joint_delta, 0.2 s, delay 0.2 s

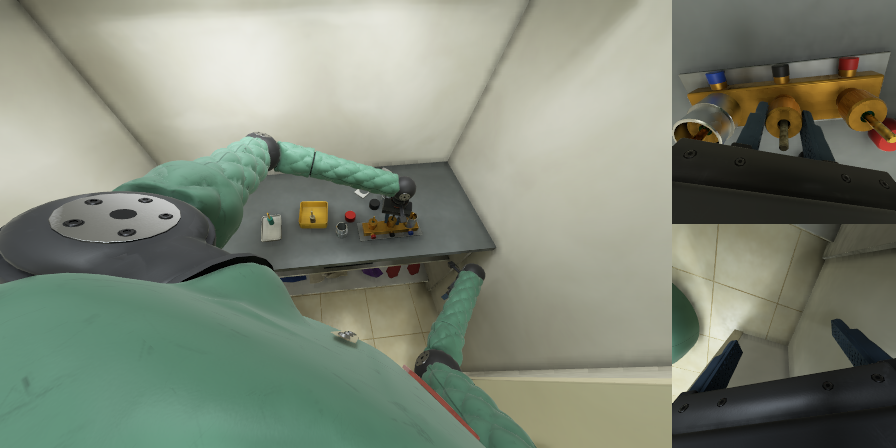R joints 17 -8 14 57 -12 -72 -80, 732 -233 577, 0 0 -100, 95 -30 0, 110. L joints 58 38 -89 94 62 -73 -98, 728 155 867, 1 0 -100, -37 93 0, 39. Torso joints 929. Base. Head 34 55. Camera 124 43 1676, 46 32 -83, 56 -83 0

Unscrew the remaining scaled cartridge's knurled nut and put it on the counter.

R500500500501500500500500 L445496578499467457962461 B500500500
